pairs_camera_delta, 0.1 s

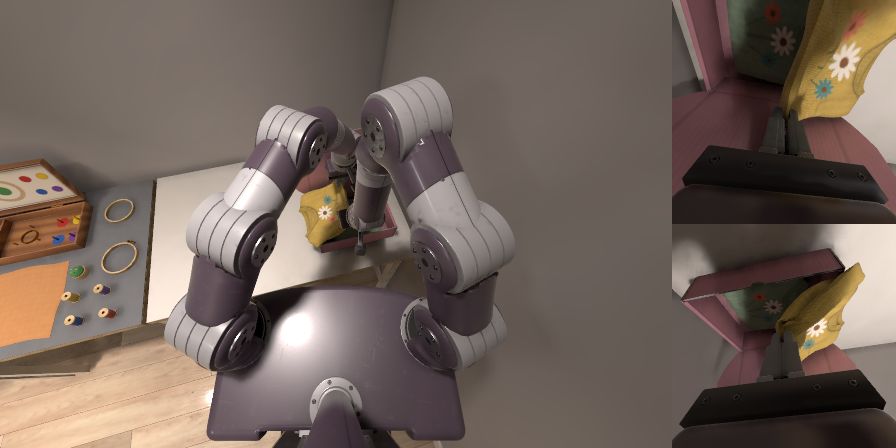R 43 -23 797, -12 -1 99, -97 23 -11, 4. L 15 -141 863, -4 28 96, -97 21 -10, 8. Base. Head 0 62. Camera 1647, 0 -47 -88

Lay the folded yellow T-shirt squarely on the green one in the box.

R: position x=+8 y=+3 z=+9 rotation rx=+0.0 ry=-0.5 rz=+0.2 grip=-4 | L: position x=+8 y=+3 z=+10 rotation rx=+0.1 ry=+0.2 rz=-0.1 grip=-2 | base forward=+0 left=+0 turn_left=+0.0
